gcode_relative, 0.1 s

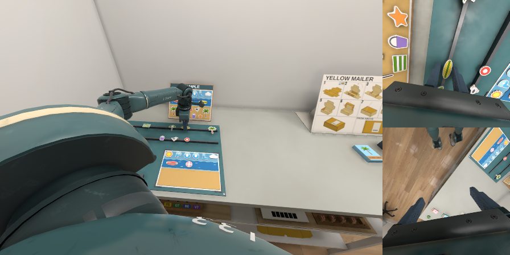R 408 -85 505, 0 0 -100, 0 100 0, 110. L 483 497 26, 0 0 -100, -75 -66 0, 29. Base. Head 45 42. Camera 88 59 548, 52 52 -67, 71 -71 0

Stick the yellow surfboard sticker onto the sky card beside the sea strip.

T2 G91 G1 X0.0 Y0.0 Z0.0 A0.0 B0.0 C0.0 S16.8
